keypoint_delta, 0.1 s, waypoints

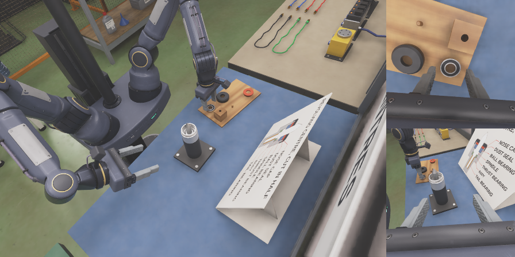R -217 588 348, 71 45 54, 60 0 -80, 80. L -36 784 718, 0 100 -1, -61 0 -80, 54. Base. Camera 832, -11 79 60, 99 14 0

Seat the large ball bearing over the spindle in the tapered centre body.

R500500500500501500500500499 L501518500499500501499500501 B501499500
